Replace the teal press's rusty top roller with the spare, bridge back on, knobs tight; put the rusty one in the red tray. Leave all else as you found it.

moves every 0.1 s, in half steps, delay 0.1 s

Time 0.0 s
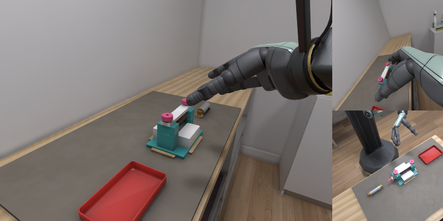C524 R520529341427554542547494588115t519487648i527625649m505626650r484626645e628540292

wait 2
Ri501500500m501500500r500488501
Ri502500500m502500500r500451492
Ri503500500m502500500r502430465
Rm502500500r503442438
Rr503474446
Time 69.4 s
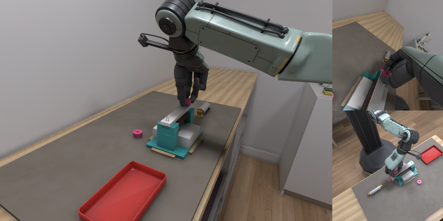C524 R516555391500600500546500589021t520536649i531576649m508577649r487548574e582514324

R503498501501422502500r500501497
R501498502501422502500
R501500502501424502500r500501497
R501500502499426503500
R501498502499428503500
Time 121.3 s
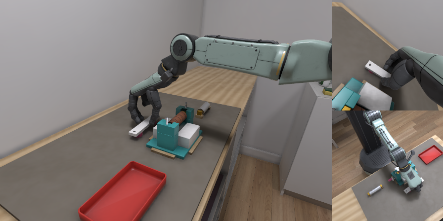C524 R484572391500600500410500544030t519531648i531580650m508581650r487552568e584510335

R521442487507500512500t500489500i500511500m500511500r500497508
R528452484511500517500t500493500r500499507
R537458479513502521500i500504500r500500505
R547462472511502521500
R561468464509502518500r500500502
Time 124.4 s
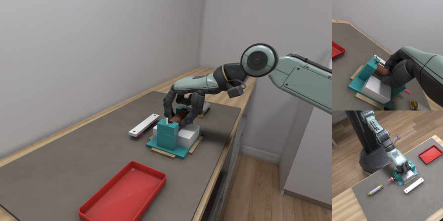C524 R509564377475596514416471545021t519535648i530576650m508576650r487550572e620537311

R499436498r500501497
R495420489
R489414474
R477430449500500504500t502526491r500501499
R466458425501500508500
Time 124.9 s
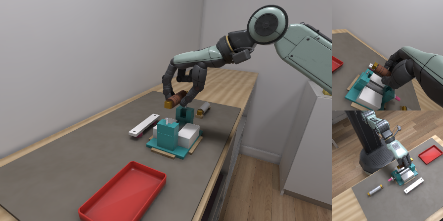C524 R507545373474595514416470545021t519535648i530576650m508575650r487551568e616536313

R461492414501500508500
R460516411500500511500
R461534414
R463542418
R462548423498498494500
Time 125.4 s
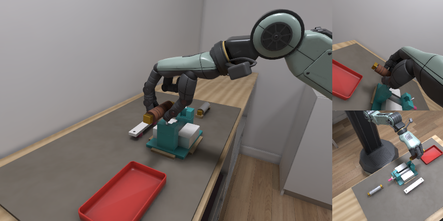C524 R495550347467593515418464546021t519535648i530576650m508575650r487552568e617537303

R461550425495498489500
R459550426493500483500
R462554427492500481500
R467550436494500485500
R473544444495500489500
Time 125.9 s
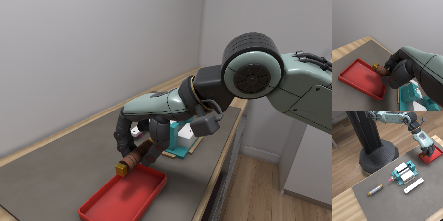C524 R485564328480598510414478547021t519535648i530576650m508575650r487552568e609535300

R482528460497500493500
R488514477
R496506491
hold
R502496499
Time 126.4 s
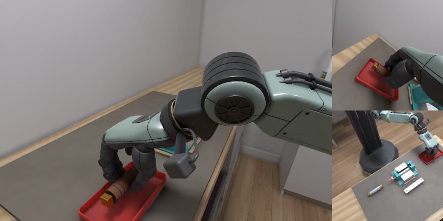C524 R482571321485598509414482547021t519535648i530576650m508575650r487552568e604533297

hold
R500496500499500498500
R498496501497500493500
R497498503494498490500
R495498504493498488500
R497498503493498488500
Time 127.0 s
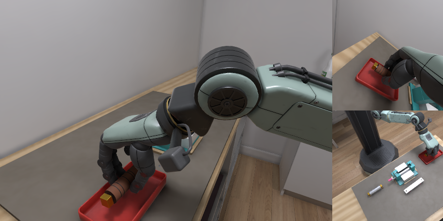C524 R481571321491599505412489547021t519535648i530576650m508575650r487552568e599531298

R498498501495498493500t501526491
R502506499
R502512499
R500516500500500500500
R500518500
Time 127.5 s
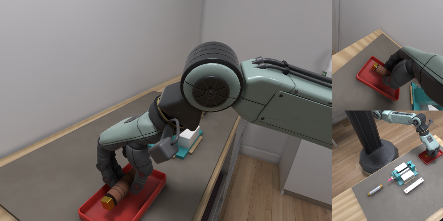C524 R481573321495600502411495546021t519535648i530575650m508576650r487552568e598530299

R500518500
R502514499
R502508499
hold
hold
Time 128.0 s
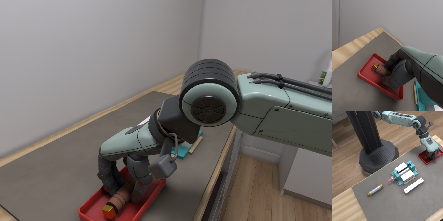C524 R481578321495600502411494546021t519535648i530575650m508576650r487552568e598530299

R500500500t501519494i499490497m500490496
Rt500507499i500497499m500496499
Rt500499500i500501500m500501500
R500498500
R500488500i500501500
R502472504t500500499m500501500
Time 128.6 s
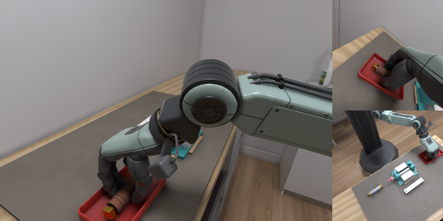C524 R481578321495600502412495546025t519533649i531577650m508577650r487552568e598530299

R513452521t500498500i500503500m500503500
R525440541t500494500i500507500m500508500r500499503
R536444563501500502500t501491501i500510500m500510500r500498507
R546454581503500503500t501489501i500511500m500511500r500497508
R551462587506500509500t501491500i500509500m500509500r500498507
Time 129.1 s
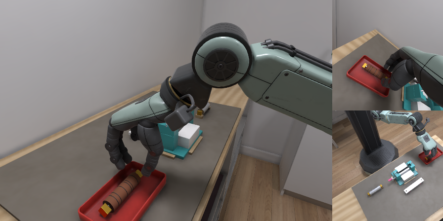C524 R486565329494600503412493546038t519528648i531584650m508584650r487550571e600531302

R553468589508502514500t500495500r500499505
R555476588509502518500
R556480590510500520500r500500502
R556486591510500520500
R555490592509502518500
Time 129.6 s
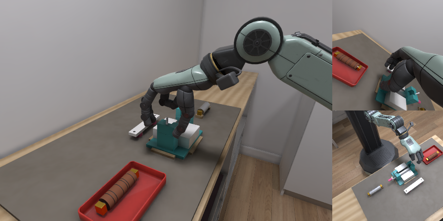C524 R500556355480597510414477545055t519519649i531593650m508593650r487548579e614536307

R555494592508502514500
R553496593506500510500
R553500593
R553502593
R551506594498502496500
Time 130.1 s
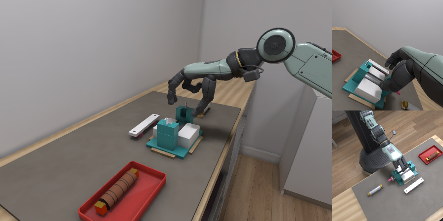C524 R517555383468594516417465544055t519519649i531593650m508593650r487548580e624538313

R549512595496502491500
R548516593494502485500
R548522593493502483500
R548528591494502485500
R546536587495502487500
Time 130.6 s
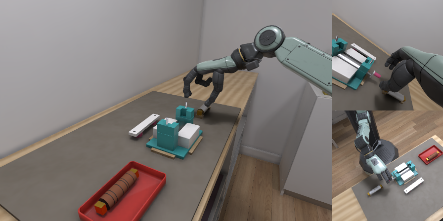C524 R531559410479597511415476546055t519519649i531593650m508593650r487548580e620532328

R542542578496500491500
R535542566498500494500
R524534544
R514522524
R506510510
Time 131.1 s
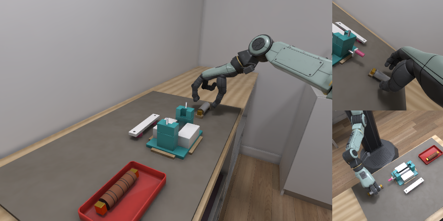C524 R541570427484598508413483547055t519519649i531593650m508593650r487548580e620528338

hold
hold
hold
hold
R498510501t500504500i500496500m500496500
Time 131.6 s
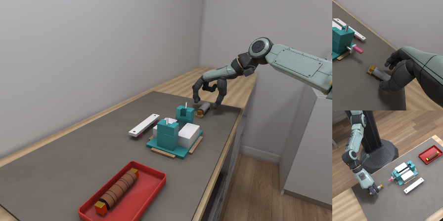C524 R541571428484598508414482547055t519519649i531593650m508593650r487548580e620528338

R494522502t500508500i500493500m500492500
R493528503t500510500i500490500m500490500
R495528504t500511500i500489500m500489500
R497524503t500511500i500489500m500489500
R498516501t500510500i500494500m500494500
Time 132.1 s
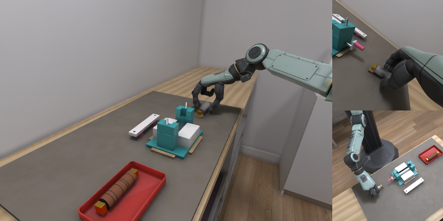C524 R540577429485598508414483547031t519531649i531581650m508581650r487548580e619527339

Rt500504500i500494500m500494500
Rt500505498i500497499m500497498
Rt502516495i499491497m500491496r500501497
Rt503528490i498487495m500487494r500500496
R500504500t503531489i498486495m499486494
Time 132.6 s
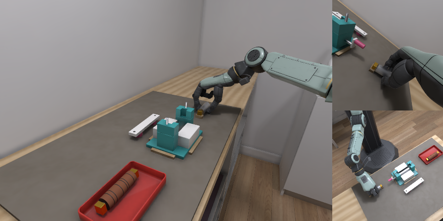C524 R540578429485598508414483547022t519534649i531575650m508576650r487548579e619527339

Rt503531488i498485495m499485494r500500497
Rt503531489r500500497
Rr500500497
R498500501r500501497
R498498501m499486494r500501497
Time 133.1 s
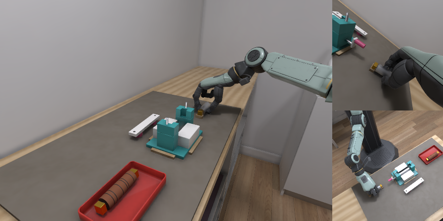C524 R540578429485599508414483547020t519536648i531574650m508575650r487549573e619527339

R498494501
R498488501r500501497
R497478499
R496462495
R487438479t504531488r500502498
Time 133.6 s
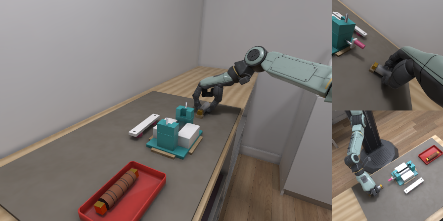C524 R540577429485599508414483547020t519535648i531574650m508575650r487550569e619527339

R479420459503498503500
R472422440509500505500
R464424433513500512500
R459430426517500515500
R460438421517502515500
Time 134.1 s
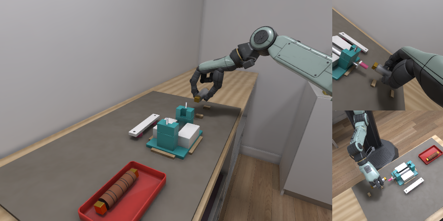C524 R533558417480597515415475546020t519536648i531575650m508575650r487552567e620531330

R456442418511500511500
R452448418503500501500
R448456420491500493500
R445470419482498488500
R448496420481498486500
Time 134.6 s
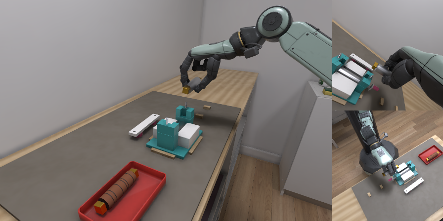C524 R518543392476595519416470545020t519536648i531575650m508575650r487552567e615534319

R452524424483498485500t503530489i497485495m499485493
R467552444490500491500
R481568469495500498500
R495558487
R502534499
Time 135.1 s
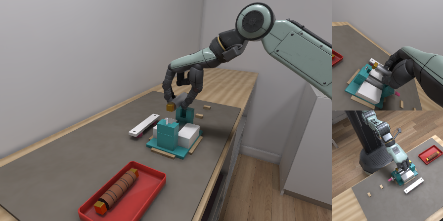C524 R509553377485598509414483547020t519536648i530575650m507575650r487552567e612533316

R503512501
R502502499
hold
hold
R501498502503498507500
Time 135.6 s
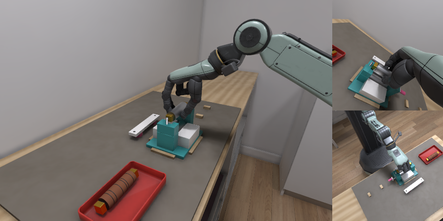C524 R509559377484598508414482547020t519536648i530575650m507575650r487552567e613534315

R503500501503496512500
R504504500501498508500
R502504499502500504500
R500512500
R500520500
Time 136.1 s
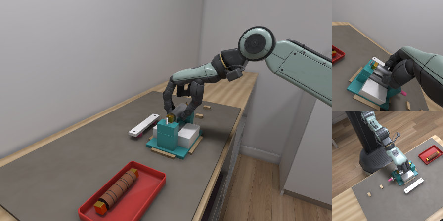C524 R509560377478597510414476545020t519536648i530575650m507575650r487552567e617536314

R500524500
R500522500t502530489
R502516499
R500508500
hold
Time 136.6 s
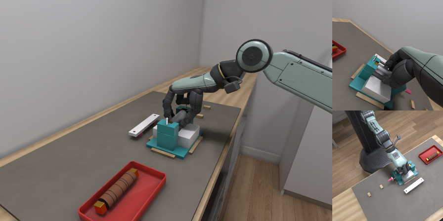C524 R509566377478597510414476546020t519536648i530575650m507575649r487552567e618536313

hold
R500502500t501515496i499492498m500492497
Rt500499500i500499500m500499500
Ri500501500m500501500
Rt500499500
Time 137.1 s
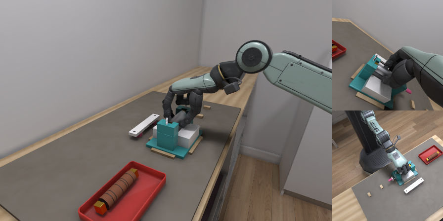C524 R509566377478597510414476546021t519535648i531576650m507576650r487552567e618536313

R502490499t500499500i500500499m500500499
R500474500t500498500i500500499m500500499
R490448506t500496500i500504500m500504500r500500501
R476434514503498501500t500493500i500509500m500509500r500498505
R448454527506498504500t501490500i500511500m500511500r500496508
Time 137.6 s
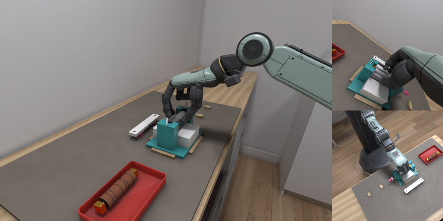C524 R508560378478597510414476546028t519531648i531578650m507578650r487552567e616535314

R426486541507498506500t501490500i500511500m501511500r500497508
R423518544504498500500i500508500m501508500r500499506
R432540540500498496500r500500505
R446552531498500494500
R458554524497500493500
